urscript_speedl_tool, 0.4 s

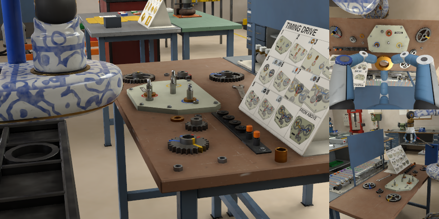R -49 28 1628, 0 100 -1, 28 1 96, 35, tips 0 -26 132, 22 13 132, -21 13 132. Base. Camera 452, -1 28 96, 100 3 0

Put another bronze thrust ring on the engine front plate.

speedl(in_tool([0.060, 0.043, 0.102, -0.01, 0.02, -0.01]), a=5)
rq_move(219)
set_thumb([0.000, 0.000, 0.000])
set_index([0.000, 0.000, 0.000])
set_middle([0.000, 0.000, 0.000])
set_base([0.000, 0.000, 0.000])
